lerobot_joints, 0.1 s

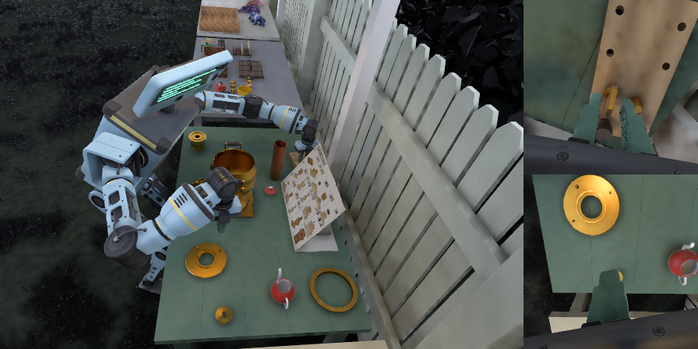R joints 114 58 -59 109 -84 115 -73, 469 -324 301, 0 1 -100, 83 55 0, 0. L joints 108 35 -84 39 84 -82 -52, 662 424 65, 0 -1 -100, 83 55 -1, 23. Torso joints 351. Base. Camera 689 -963 1155, -13 73 -67, 96 25 9
{"right_j1.pos": 114.2, "right_j2.pos": 58.0, "right_j3.pos": -58.5, "right_j4.pos": 108.7, "right_j5.pos": -84.4, "right_j6.pos": 115.3, "right_j7.pos": -72.6, "right_grip.pos": 0, "left_j1.pos": 108.3, "left_j2.pos": 34.8, "left_j3.pos": -83.6, "left_j4.pos": 39.2, "left_j5.pos": 84.5, "left_j6.pos": -81.6, "left_j7.pos": -52.3, "left_grip.pos": 21, "t1.pos": 351.0, "forward.pos": 0.0, "left.pos": 0.0, "turn_left.pos": 0.0}

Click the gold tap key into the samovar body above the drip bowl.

{"right_j1.pos": 114.2, "right_j2.pos": 58.0, "right_j3.pos": -58.5, "right_j4.pos": 108.7, "right_j5.pos": -84.4, "right_j6.pos": 115.3, "right_j7.pos": -72.5, "right_grip.pos": 0, "left_j1.pos": 108.3, "left_j2.pos": 35.0, "left_j3.pos": -83.7, "left_j4.pos": 39.7, "left_j5.pos": 84.3, "left_j6.pos": -81.5, "left_j7.pos": -51.7, "left_grip.pos": 21, "t1.pos": 351.0, "forward.pos": 0.0, "left.pos": 0.0, "turn_left.pos": 0.0}
